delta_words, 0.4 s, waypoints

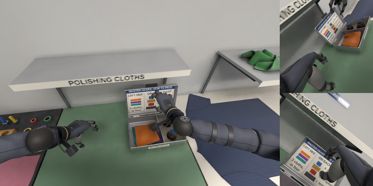R 83 475 435, -18 77 61, -22 -64 74, 45, tips 15 17 124, 24 76 125, 6 77 125, -10 40 66, -22 39 60. L -242 548 282, 4 100 8, -43 9 -90, 70, tips 15 -4 124, 24 -90 125, 6 -89 125, -10 -41 66, -21 -39 60. Head 0 43. Camera 721, 0 68 73, 100 0 0

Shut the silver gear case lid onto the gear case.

R left 2 up 28 away 44 tipaway 8 tipleft 2 close 1t500500500i500500500m500500500r500500501l500500500 L right 0 tipaway 0 open 1t500501500m500499500r500500500l500500500
